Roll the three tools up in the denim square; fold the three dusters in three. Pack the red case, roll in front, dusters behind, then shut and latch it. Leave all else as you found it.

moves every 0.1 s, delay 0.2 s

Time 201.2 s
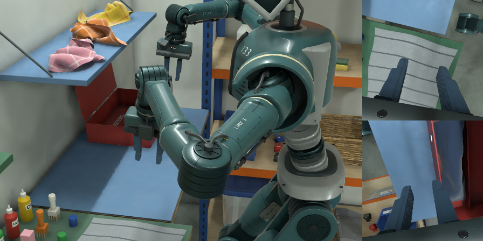C525 R492645650490599502402490518027e556596695 L481650517493599513598509482040e510612441

R495455491501500504500 L498482518503500503500
R495457491500500504500 L497481518504501503500
R494461491500500504500 L497481519504501503500
R494466492501501504496 L497481520503500503500
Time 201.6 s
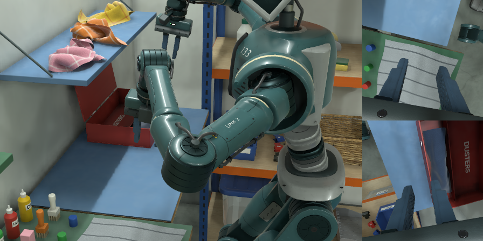C525 R490624646483599504403483519024e552588693 L480641525489598517597514482040e503611446

R494471493501501504500 L497480522503500503500
R494476493501500504500 L497479523503500503500
R492482495e494487493 L496479525502500505500
R489485495500501501500 L496478528502500507500e479486525
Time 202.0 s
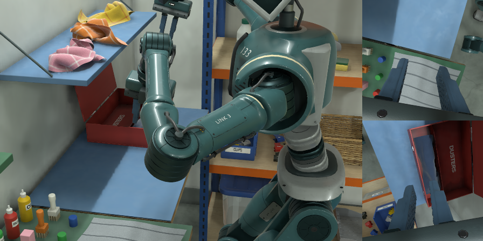C525 R487608642477597505405477519020e548582690 L479633534485596522596519482040e495609453

R484487497 L496477533502500508500
R480488498 L496476536502500508500
R476489499500501500500 L495475539502500508500e483472536
R474489500 L495475541502500508500e487468535
